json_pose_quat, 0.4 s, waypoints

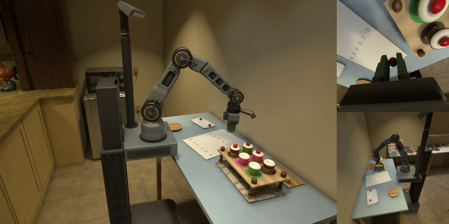R 477 -117 1045, 1 1 -100, -36 -93 -1, 19. Base. Camera -61 -987 1522, 19 91 -37, 98 -20 1
{"arm": {"position": [0.477, -0.117, 1.045], "rotation": [0.003, -0.983, 0.183, -0.002], "gripper": 0.019}, "base": [0.000, 0.000, 0.000]}

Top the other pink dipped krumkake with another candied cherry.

{"arm": {"position": [0.456, -0.260, 1.047], "rotation": [-0.001, -0.966, 0.260, -0.003], "gripper": 0.017}}
